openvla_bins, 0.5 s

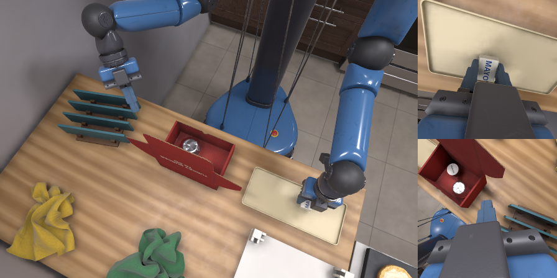R -206 -90 708, 22 83 52, -93 34 -15, 0. L 297 188 765, -2 45 89, -94 -32 14, 36. Base. Camera 1675, -1 -37 -93

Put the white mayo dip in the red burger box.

138 131 92 131 63 131 98 74 85 101 127 129 131 89 128 128 128
